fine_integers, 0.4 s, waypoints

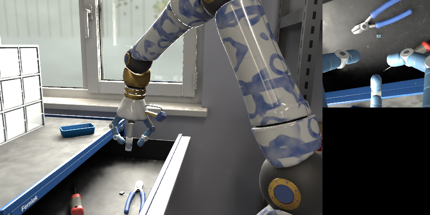R 119 -474 155, 7 -13 -99, 100 0 7, 41, tips 0 -35 137, 23 13 133, -22 12 133. Camera 472 234 440, -53 -82 -21, -84 55 1
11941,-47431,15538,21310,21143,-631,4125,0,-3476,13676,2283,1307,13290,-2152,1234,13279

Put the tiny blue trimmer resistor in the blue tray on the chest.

13826,-49459,9395,19866,24333,-223,2923,0,-2343,13308,1944,1137,13283,-1863,1096,13257
